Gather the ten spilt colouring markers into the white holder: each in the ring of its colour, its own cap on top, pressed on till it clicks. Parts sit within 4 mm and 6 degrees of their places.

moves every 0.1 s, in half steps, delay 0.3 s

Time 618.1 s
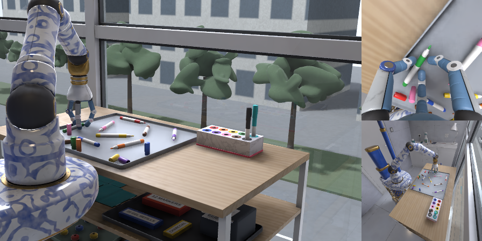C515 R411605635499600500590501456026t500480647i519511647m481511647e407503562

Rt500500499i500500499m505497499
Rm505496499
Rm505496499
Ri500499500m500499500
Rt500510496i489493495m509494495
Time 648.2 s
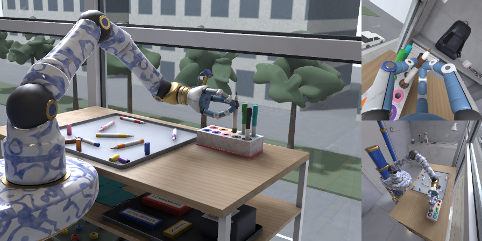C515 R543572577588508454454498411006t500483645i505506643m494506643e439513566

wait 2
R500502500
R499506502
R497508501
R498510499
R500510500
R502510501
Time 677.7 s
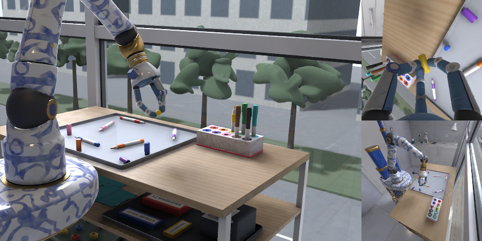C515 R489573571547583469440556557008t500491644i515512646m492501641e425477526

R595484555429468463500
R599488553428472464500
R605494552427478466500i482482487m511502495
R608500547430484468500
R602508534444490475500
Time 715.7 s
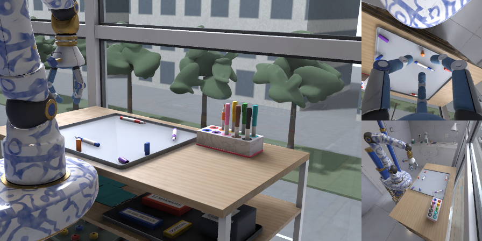C515 R422562557501600501426500567042t500471646i525515646m475515646e409474480

hold
hold
R501498506498500499500
R501500513498500496500
R502524526498500492500
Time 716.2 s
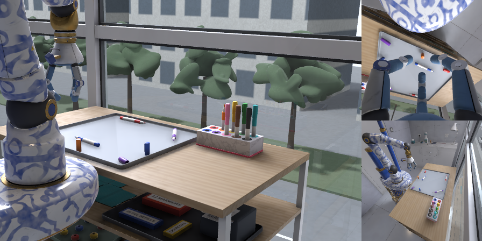C515 R422561555500600500426500567042t500471646i525515646m475515646e409474477

R504554538499500490500
R506582549498500492500
R504598553498500492500
R503596543
R502580530502500497500
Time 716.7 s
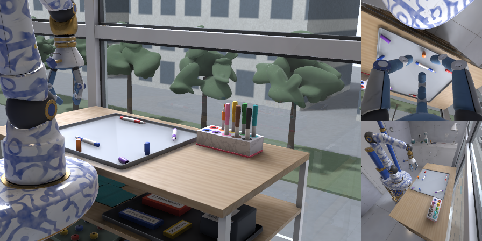C515 R423566560505600498426505567042t500471646i525515646m475515646e410473485

R502556516
R500536507
R499516502
R500504500
hold
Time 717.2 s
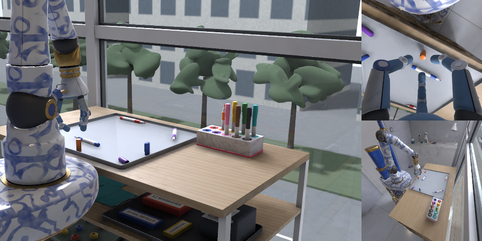C515 R424588569510599497426509567042t500471646i525515646m475515646e417472509

hold
R501488498
R501474496499500502500
R499452487501500506500
R499430476502500508500
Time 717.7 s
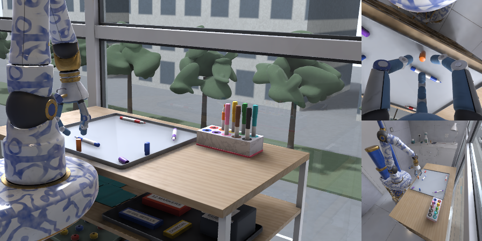C515 R424590569510600498426509567042t500471646i525515646m475515646e417473510

R498410460502500508500
R496398452502500508500
R494406451502500508500e481512406
R495426456500500507500
R498462470
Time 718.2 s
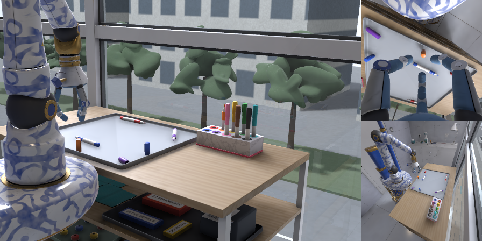C515 R424576565505600499426504567042t500471646i525515646m475515646e413472494

R498494482
R498506492497500501500
hold
hold
hold
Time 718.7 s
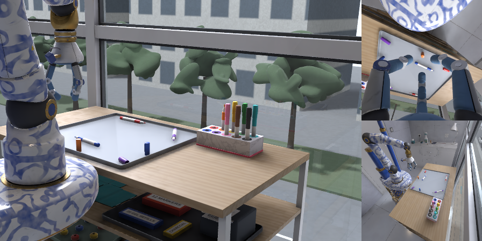C515 R422561555500600501426500567042t500471646i525515646m475515646e409474477

R501496506499500497500
R501498513
R504524527497500493500
R505554539498500489500
R505582551499500490500
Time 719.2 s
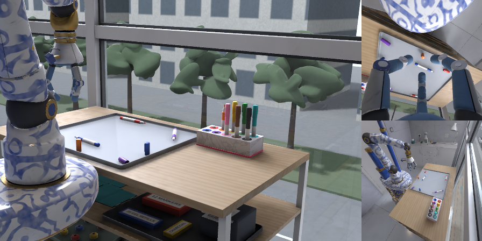C515 R422561555501600500426501567042t500471646i525515646m475515646e409474478

R505598551500500493500
R504596541499500494500
R502582530
R501556517
R500536507503500499500
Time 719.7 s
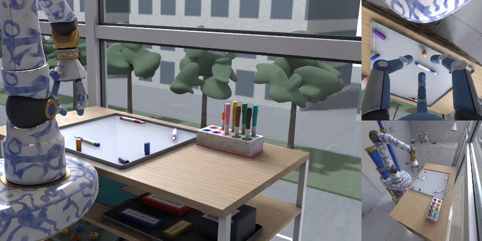C515 R424576565508600497426508567042t500471646i525515646m475515646e414472497

R501516503
hold
R500500500
hold
R500498500
